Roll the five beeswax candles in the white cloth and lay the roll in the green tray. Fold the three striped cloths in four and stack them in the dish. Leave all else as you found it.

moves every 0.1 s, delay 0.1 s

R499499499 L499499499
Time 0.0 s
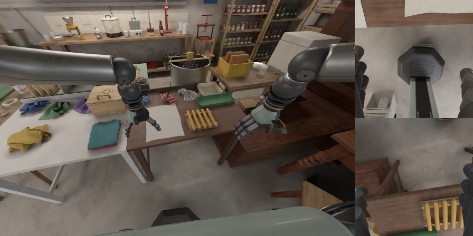C547 R585605332500600500401500489126t500425645i523574647m500574647r477574647e626505274 L459615341500600500599500512126t500576645i523426647m500426647r477426647e404518298

B502500500
B507498501
B515497502
B522495504
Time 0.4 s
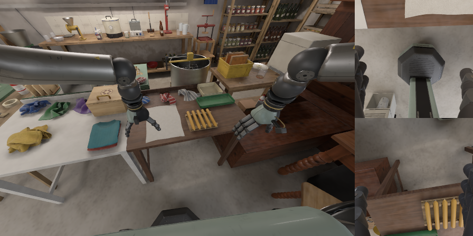C546 R585605332500600501401500489126t500425645i523574647m500574647r477574647e626505276 L459614342500600501599500512126t500576645i523426647m500426647r477426647e404518299

B529494505
B535493505
B541492506
B546490507
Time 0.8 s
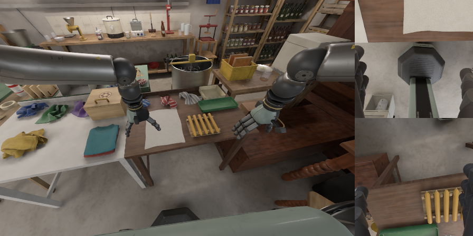C546 R585605332500600500401500489126t500425645i523574647m500574647r477574647e626505275 L459615342500600500599500512126t500576645i523426647m500426647r477426647e404518299

B549490508
B552490508
B554489508
B555488508
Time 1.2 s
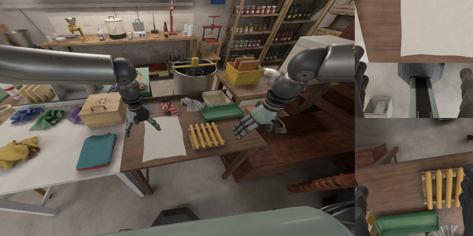C547 R585605332500600500401500489126t500425645i523574647m500574647r477574647e626505275 L459615342500600500599500512126t500576645i523426647m500426647r477426647e404518298

B555489509
B556489509
L499500499 B553489508
B551489508
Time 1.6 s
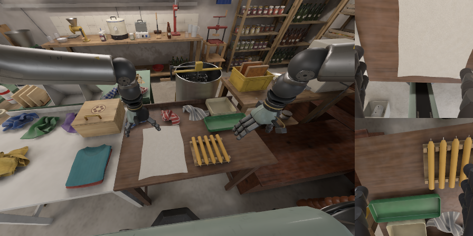C547 R585605332500600500401500489126t500425645i523574647m500574647r477574647e626505274 L459615341500600500599500512126t500576645i523426647m500426647r477426647e404518298

B546491507
B542492506
B536493505
B531493505
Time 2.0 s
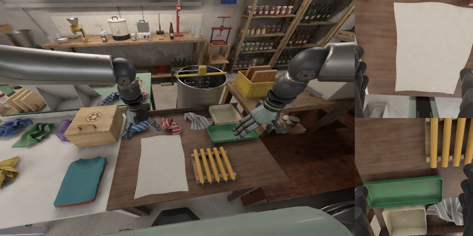C547 R585605331500600500401500489126t500425645i523574647m500574647r477574647e626505273 L459615341500600500599500512126t500576645i523426647m500426647r477426647e403518297

B524494504
B517496503
B510498502
hold
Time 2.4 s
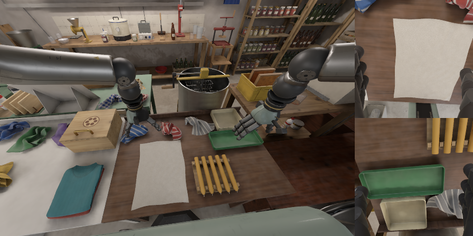C547 R585605331499600500401499489126t500425645i523574647m500574647r477574647e626505273 L459615341500600500599500512126t500576645i523426647m500426647r477426647e403518297

hold
hold
hold
hold
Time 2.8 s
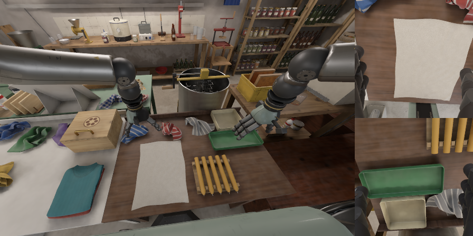C546 R585605332500600500401500489126t500425645i523574647m500574647r477574647e626505275 L459614342500600501599500512126t500576645i523426647m500426647r477426647e404518298

hold
hold
hold
hold
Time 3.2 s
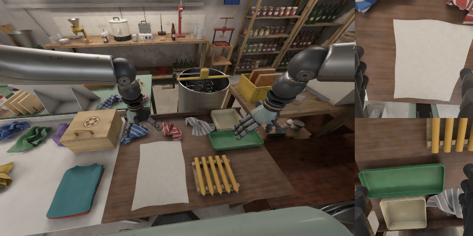C547 R585605332500600500401500489126t500425645i523574647m500574647r477574647e626505274 L459615341500600500599500512126t500576645i523426647m500426647r477426647e404518298

R499497498 L499497499
R499492499e498492503 L499492499e501493501
R499485500e498484503 L499485499e501486502
R499479499e498479503 L499480499e501481501
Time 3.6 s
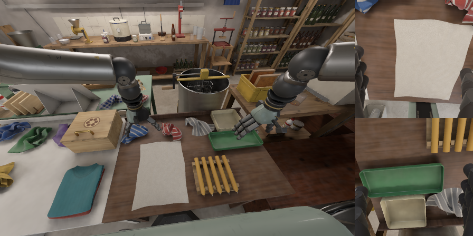C547 R585605332499600500401500489126t500425645i523574647m500574647r477574647e626505274 L459614341500600500599500512126t500576645i523426647m500426647r477426647e404518298

R499474498e498478501 L499476498e501479500
R499474498e498478501 L500475498e501479500
R500477498e498479502 L500477499e501480501
R500479499e498479503 L499479499e502480501
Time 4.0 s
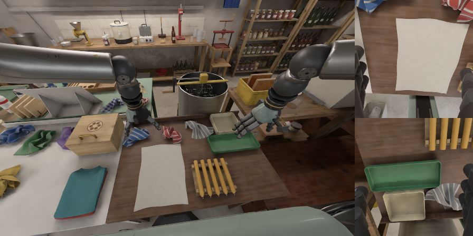C547 R585603332500600500401500489126t500425645i523574647m500574647r477574647e626505274 L459613342500600500599500512126t500576645i523426647m500426647r477426647e404517298

R499479499e498479503 L499479499e501480501
R499479499e498479503 L499480499e501481501
R499480499e499480503 L499480499e501481501
R499479498e499480503 L499479498e501481501
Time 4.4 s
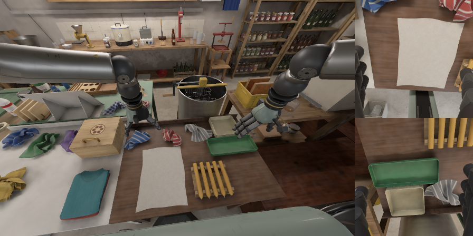C547 R585603332500600500401500489126t500425645i523574647m500574647r477574647e626505274 L459613341500600500599500512126t500576645i523426647m500426647r477426647e404517297

R499479498e499479503 L499479498e501480501
R499479498e498479503 L499479499e501480501
R499479499e498479503 L499479499e502481501
R499482499e498481504 L499483499e502483502
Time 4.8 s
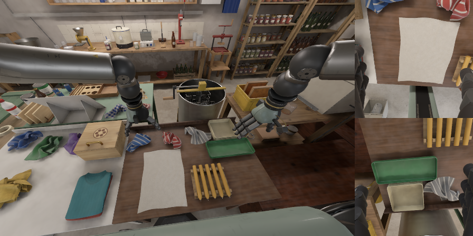C547 R585603332500600500401500489126t500425645i523574647m500574647r477574647e626505274 L459613341500600500599500512126t500576645i523426647m500426647r477426647e404517297

R499488499e499485505 L499489498e502487503
hold
hold
L499499499
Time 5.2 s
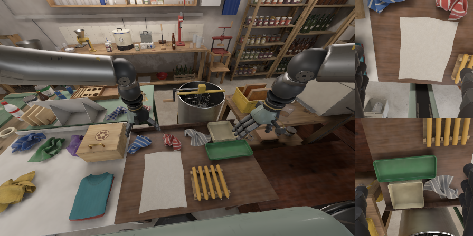C547 R585605332500600500401500489126t500425645i523574647m500574647r477574647e626505274 L459615341500600500599500512126t500576645i523426647m500426647r477426647e404518298

hold
hold
R499498498t500502500i500498500m500498500r500498500 L497500496500498500500t500498500i500502500m500502500r500502500
Rt500505500i500495500m500495500r500495500 L495502494500496500500t500494500i500506500m500506500r500506500
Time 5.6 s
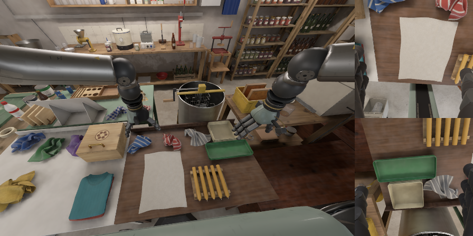C547 R585605332500600500401500489126t500425645i523573647m500573647r477573647e626505274 L459615341500600500599500513126t500575645i523426647m500426647r477426647e403518298

Rt500508500i500492500m500492500r500492500 L493505491500493500500t500491500i500509500m500509500r500509500
Rt500510500i500490500m500490500r500490500 L491507489500491500500t500489500i500510500m500510500r500510500
Rt500510500i500489500m500489500r500489500 L489509486500488500500t500490500i500510500m500510500r500510500
Rt500508500i500489500m500489500r500489500 L489509485500487500500t500492500i500511500m500511500r500511500
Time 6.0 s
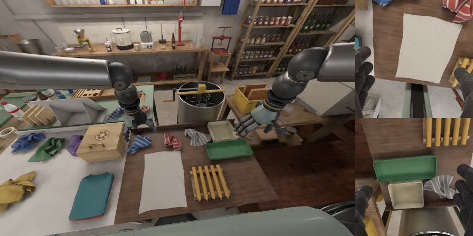C547 R585605332499600500401500489110t500435646i523562647m500562647r477562647e626505274 L455618337500600500596500527109t500564645i523438647m500438647r477438647e399520296

Rt500507499i500489499m500489499r500489499 L488510484500487500500t500493500i500511500m500511500r500511500
Rt500506499i500489499m500489499r500489499 L488510484500487500500t500494500i500511500m500511500r500511500
Rt500506500i500489500m500489500r500489500 L488510484500487500500t500494500i500511500m500511500r500511500
Rt500507499i500489500m500489500r500489500 L488510484500487500500t500493500i500511500m500511500r500511500
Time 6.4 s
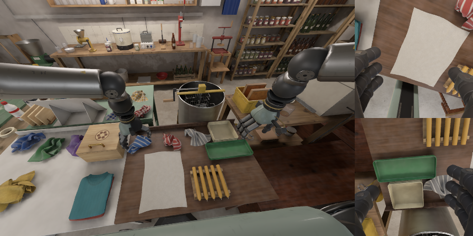C547 R585605332499600500401500489089t500442645i523549646m500549646r477549646e626505274 L450623330500600500589500546089t500557646i523451647m500451647r477451647e393524293

Rt500508499i500489500m500489500r500489500 L488510484500487500500t500492499i500511500m500511500r500511500
Rt500510500i500488500m500488500r500488500 L487510484500486500500t500491499i500512500m500512500r500512500
Rt500510500i500488500m500488500r500488500 L487510484500486500500t500490500i500510500m500510500r500510500
Rt500510500i500488500m500488500r500488500 L488510485500487500500t500490500i500505500m500505500r500505500
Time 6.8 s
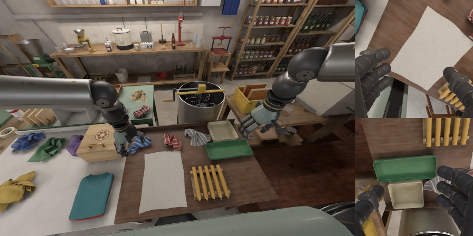C547 R585605332500600500401500489068t500451645i523536647m500536647r477536647e626505274 L445628324500600500577500563068t500549645i523463647m500463647r477463647e386528290

Rt500510500i500488500m500488500r500488500 L488510484500487500500t500490500i500504500m500504500r500504500
Rt500510500i500495500m500495500r500495500 L488510484500487500500t500490500i500502500m500502500r500502500
Rt500511500i500495500m500495500r500495500 L488510484500487500500t500500499e491504492
Rt500512500i500497500m500497500r500497500 L489510484500487500500t500494499i500504499m500504499r500504499e491505492
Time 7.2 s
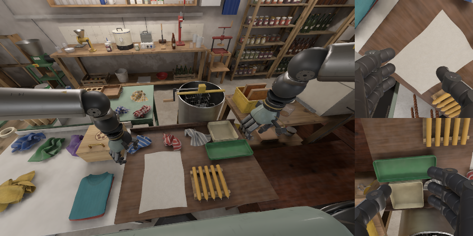C547 R585605332500600500401500489048t500462645i523527646m500527646r477527646e626505274 L440633317500600500563500578055t500539645i523467647m500467647r477467647e381531286

Rt500512500 L489510485500487500500t500499500i500501500m500501500r500501500
Rt500502500 L488511484500486500500t500495500
Rt500509498i500494499m500494499r500494499 L489512485500486500500t500496500i500501500m500501500r500501500
Rt500502500i500499500m500499500r500499500 L490514484500487500500t500490499i500504499m500504499r500504499
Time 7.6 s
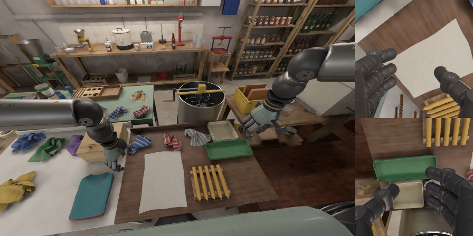C547 R585605332500600500401500489036t500470645i523523646m500523646r477523646e626505274 L436638311500600500545500589051t500537645i523468647m500468647r477468647e376535281

Rt500502500 L491517485500487501500t500498500i500499500m500499500r500499500
Rt500508498i500497499m500497499r500497499 L492520485500487501500
Rt500501500i500501500m500501500r500501500 L494522485500487500500
Rt500501500 L495525484500487500500
